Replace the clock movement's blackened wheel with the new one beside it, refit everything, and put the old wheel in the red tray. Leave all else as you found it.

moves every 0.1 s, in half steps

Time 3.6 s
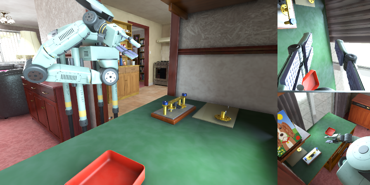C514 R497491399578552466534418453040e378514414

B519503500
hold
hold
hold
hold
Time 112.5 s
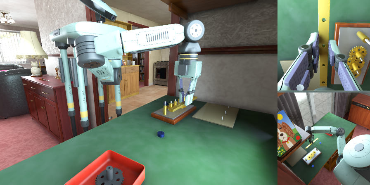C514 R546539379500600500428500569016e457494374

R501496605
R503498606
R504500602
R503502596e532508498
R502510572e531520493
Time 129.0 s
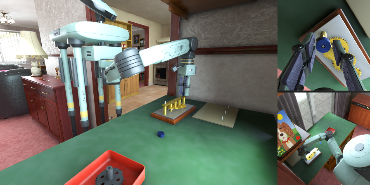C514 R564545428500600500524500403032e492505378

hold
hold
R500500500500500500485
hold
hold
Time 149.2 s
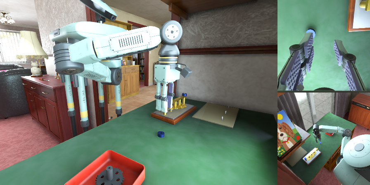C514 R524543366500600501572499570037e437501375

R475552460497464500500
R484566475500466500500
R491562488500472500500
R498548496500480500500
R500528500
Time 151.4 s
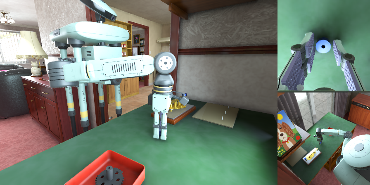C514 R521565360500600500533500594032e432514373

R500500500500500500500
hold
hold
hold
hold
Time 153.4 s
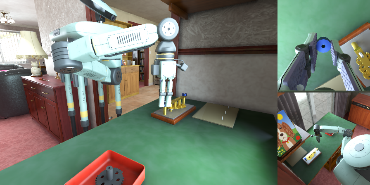C514 R524539373500600499483501599024e436500375

R521500570502464501500
R522500573500464500500
R520502569500466500500
R517504559500470500500
R514508544502476501500
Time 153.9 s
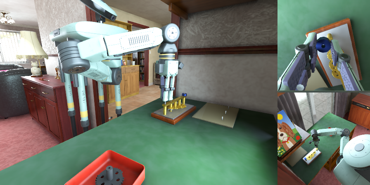C514 R529539391500600499454501589024e443499374

R507512523503482500500
R502512507503468500500e499496502
R499506502500434500500e496498502
R499500502500408500500e500500500
R500500500500398500500e501504498
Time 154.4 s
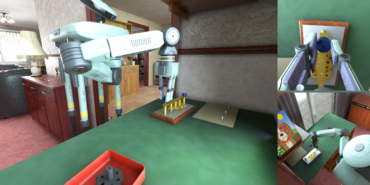C514 R530541394500600500419500559024e445500373

R501500498500398500500e500498500
R500500500500396500500e502498501
R500498500500398500500e499498502
R500500500500396500500e499498502
R500500500500396500500e500498500
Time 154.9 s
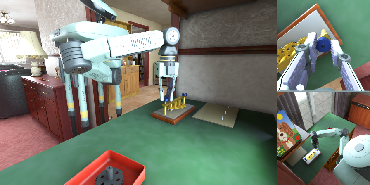C514 R530541394500600500404500472024e445500373

R500500500500396500500e500498500
R500500500500398500500e502508497
R500500500500396500500e500500500
R500500500500396500500
R500498500499398502500e509522492
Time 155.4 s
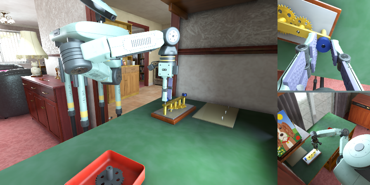C514 R530541394500600500465500406024e445501373

R500500500500418500500
R500500500500454500500
R500500500500482500500
hold
hold
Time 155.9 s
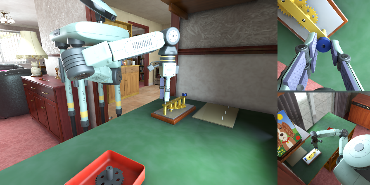C514 R530541394500600500505500400024e447505372

R500504500500500500500
R498510499
R498512499
R500512500
R500512500
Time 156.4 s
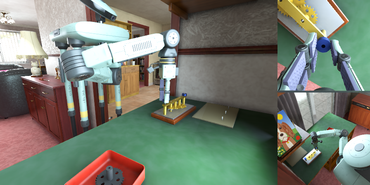C514 R530543394500600500505500400024e446506371

R500512500500508500500
R500508500500544500500
R499502502498582499500
R499502502498604499500
R500502500500608500500e486452517
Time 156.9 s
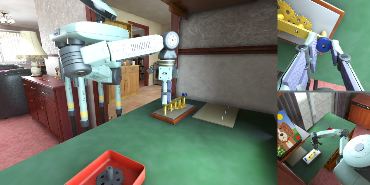C514 R530545394500600500457500410024e444502373

R500502500500608500500
R500502500500608500500
R500502500500608500500e497480508
R500502500500610500500e498486506
R500502500500610500500e501502498
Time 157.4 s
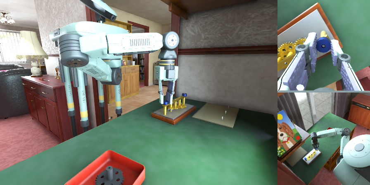C514 R530545394500600500401500484024e442493376

R500502500500612500500e500494503
R500502500500608500500e501504498
R500502500500610500500e500502500
R500502500500610500500e502508497
R500502500500610500500e500498500
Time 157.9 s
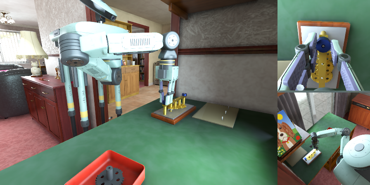C514 R530545394500600500433500574024e443493376

R501502498500608500500e501502498
R501502498498610499500e499496502
R501502498498610499500e500502500
R501502498500608500500e499496502
R501502498500610500500e500500500
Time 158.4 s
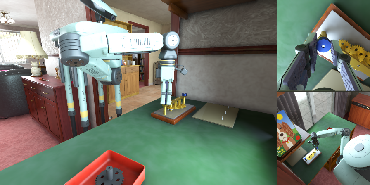C514 R531545394500600500523500597024e443493376

R498502499498610499500e500508497
R498502499500610500500e500506497
R498502499500610500500e503502500
R498502499500610500500e499496502
R498502499500610500500e500502500
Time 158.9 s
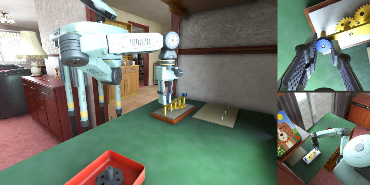C514 R531545394500600500594500535024e442493376

R498502499500610500500e499498502
R498502499500608500500e500502500
R498502499500610500500e499496502
R498502499500602500510
R498500499500566500508
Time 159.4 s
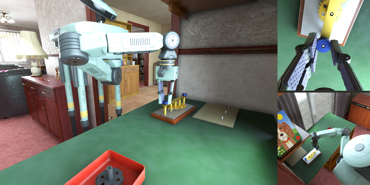C514 R530545394500600500583500443024e442491377

R500500500500528500500
hold
hold
R500500500
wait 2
R502500501500454500500e504526488
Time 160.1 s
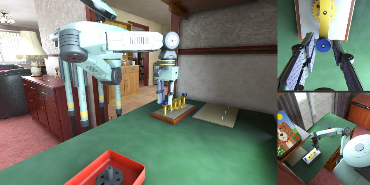C514 R530545394500600500575500434032e442490378

R502500501500408500500
R502500501500386500500
R500500500500386500500
R502500501500384500500
R500502500499388502500e508516493
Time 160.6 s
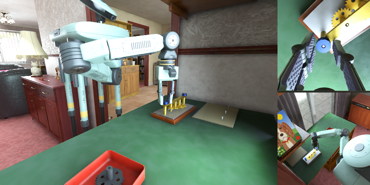C514 R531545394500600500598500519032e444501373

R500500500499386502500
R499500502500384500500e500500500
R499500502500384500500e498506499
R497500500500386500500e495492503
R500500500500386500500e501504498
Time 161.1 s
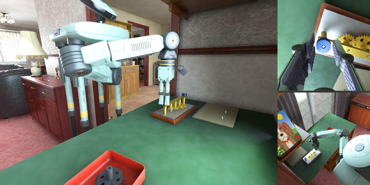C514 R530545394500600500534500594032e445502373

R500500500500386500500e499494502
R500502500500386500500e501506498
R500500500500386500500e498494503
R500500500500384500500e501506498
R498498499499386502500e499494502
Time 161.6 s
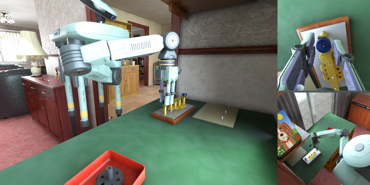C514 R530545394500600500438500578032e444502373

R498500499500386500500e501506498
R498500499500386500500e498494503
R500502500500386500500e501506498
R500500500499384502500e500490503
R500500500500384500500e503502500
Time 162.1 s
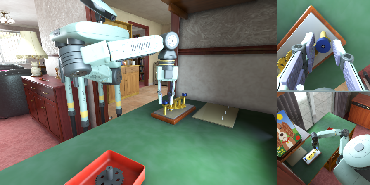C514 R530545394500600500401500488032e444502373

R501498498500386500500e499494502
R501500498500384500500e504506498
R501500498499384502500e499494502
R500502500500386500500e503504500
R500500500500392500500
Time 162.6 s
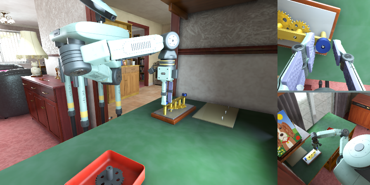C514 R530545394500600500459500409032e444502373

R500500500500432500500
hold
hold
R500500500500500500485
hold
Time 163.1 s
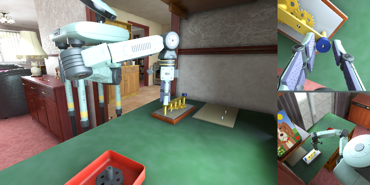C514 R530545394500600500488500401031e445505372

hold
hold
hold
hold
hold
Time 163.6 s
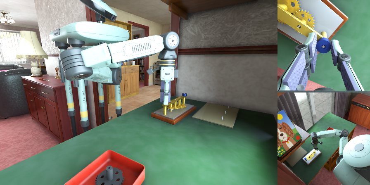C514 R531545394501600500488500401024e445505372

R498500499499500502490
R498500499499508502500
R498500499500546500500
R498500499500586500500
R498500499500610500500
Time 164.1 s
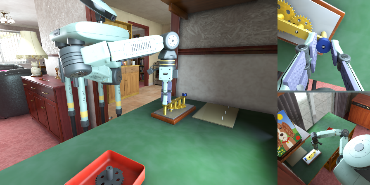C514 R531545394500600500459500409024e444502373

R498500499500616500500e487448520
R497500500500616500500
R497500500500616500500e494474511
R499500502500614500500e498486506
R499500502500616500500e500500500
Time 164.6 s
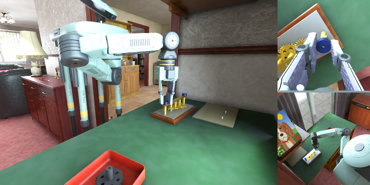C514 R530545394500600500401500487024e442493376

R499500502500616500500e499498502
R499500502500614500500e501504498
R499500502500614500500e501508496
R500500500500616500500e501502498
R502500501500614500500e500500500
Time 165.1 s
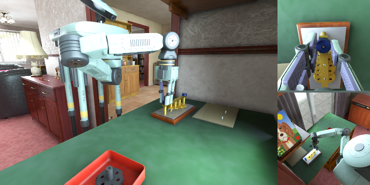C514 R530545394500600500438500578024e442494376

R502500501498614499500e499496502
R502500501498616499500e500506497
R502500501498616499500e499494502
R502500501500614500500e500500500
R501500498500616500500e500498500
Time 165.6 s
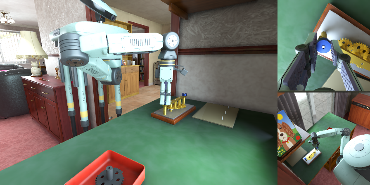C514 R530545394500600500534500594024e442493376

R501500498500616500500e501504498
R501500498498614499500e499496502
R501500498498616499500e500500500
R501500498500616500500e500494503
R501500498500614500500e500500500
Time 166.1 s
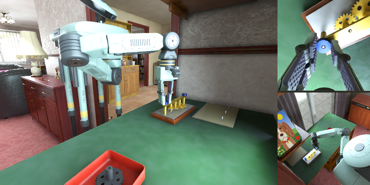C514 R531545394500600500598500520024e443493376

R501500498500616500500e501504498
R501500498498614499500e500500500
R500500497498606499510
R500500497500568500508
R500500497500528500500
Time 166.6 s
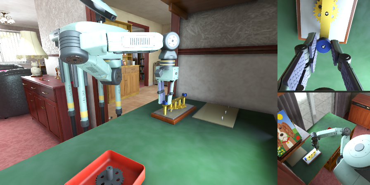C514 R531545394500600500576500436027e442490377

R500500500
hold
hold
R500500500500454500500
R500500500500408500500
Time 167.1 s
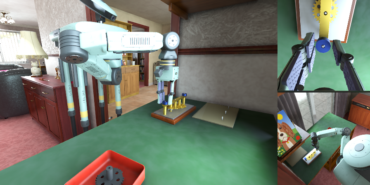C514 R531545394500600500582500443032e442491377

R502500501500388500500e511554476
R502500501500386500500
R500500503500386500500
R499500502500382500500e504516495
R500502500499386502500e501504498
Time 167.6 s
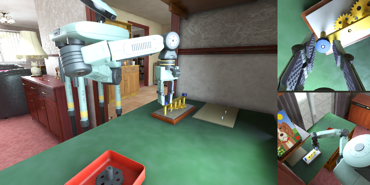C514 R531545394500600500592500540032e445502373

R500500500499386502500e499492502
R500500500500386500500e500500500
R499500502500384500500e496496502
R499500502500384500500e498506499
R500500500500386500500e497498500
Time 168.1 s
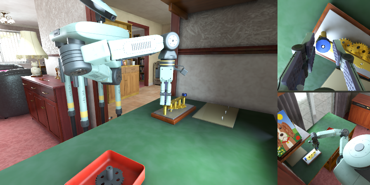C514 R530545394500600499513501599032e445502373

R498500499500386500500e500502500
R498500499500384500500e499498502
R498500499500386500500e500502500
R500500500500384500500e499496502
R500500500499384502500e501502498
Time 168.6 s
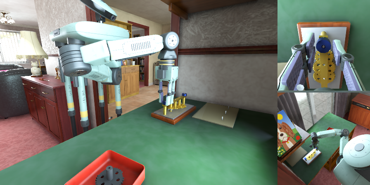C514 R530545394501600500422501563032e444502373

R498500499499386502500e502496501
R498500499502382501500e500502500
R500500500502386501500e499496502
R501500498500386500500e501504498
R501500498500386500500e500498500
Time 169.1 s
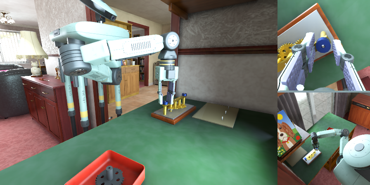C514 R530545394500600500406500466032e444502373

R500502500500384500500e501506498
R500500500500386500500e499496502
R500500500500386500500
R501500498500392500500e509524492
R503502500500432500500
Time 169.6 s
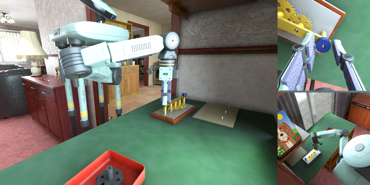C514 R530545394500600500479500402032e445505372

R502500501500474500500
hold
R498500499500500500485
hold
R500500500
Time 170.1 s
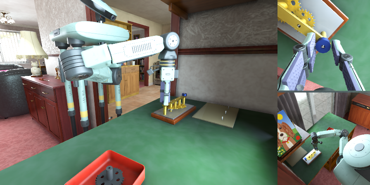C514 R530545394500600500491500400026e445506372

hold
hold
hold
hold
R500498500500500500490
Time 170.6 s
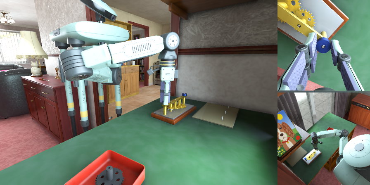C514 R530545394500600500491500400024e445506372

R500498500500508500500
R500498500500546500500
R500500500500586500500
R500500500500608500500
R500500500500616500500
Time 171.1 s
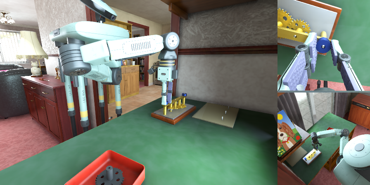C514 R530546394500600500443500418024e444500373

R500500500500614500500e490446523
R500500500500614500500e493464515
R500500500500614500500e497484508
R500500500500614500500e501504498
R500500500499616502500e502496501
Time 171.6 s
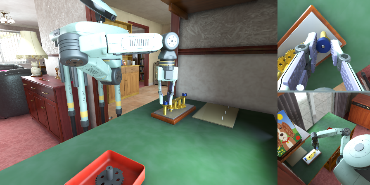C514 R530546394500600500400500506024e442494376

R500500500500614500500e503502500
R500500500500614500500e502498501
R500500500500616500500e501504498
R500500500500616500500e503494502
R500500500500614500500e502498501
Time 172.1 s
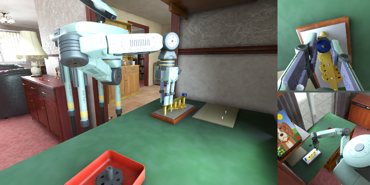C514 R530546394500600500454500589024e442493376

R500500500500614500500e504504498
R500500500500616500500e503500500
R500500500500614500500e502498501
R500500500500616500500e500494503
R500500500500614500500e502506497
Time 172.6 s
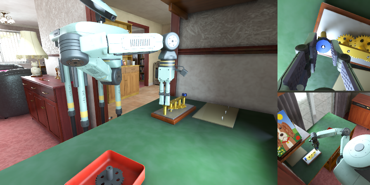C514 R531546394500600500552500585024e442493376

R500500500500614500500e501504498
R501500498500614500500e502506497
R500500500500614500500e499496502
R500500500500616500500e500500500
R500500500500616500500e498494503
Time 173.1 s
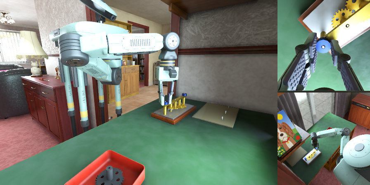C514 R531546394500600500600500501024e443493376

R500500500500616500500e499498502
R498500499500610500510e497484508
R500498500500570500508
hold
R500500500500504500500
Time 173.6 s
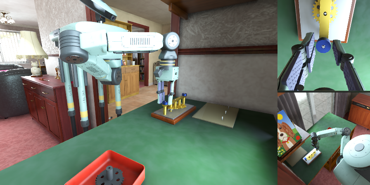C514 R531545394500600500575500434032e442490377

hold
hold
hold
R500500500500456500500
R500500500500414500500
R502500501500394500500e510552477
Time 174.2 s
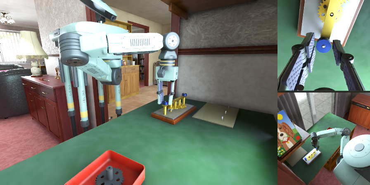C514 R531545394500600500591500458032e443494376

R502500501500392500500
R502500501500392500500
R500500500500390500500e505518494
R500500500500392500500e501506498
R499500502500392500500e498490503
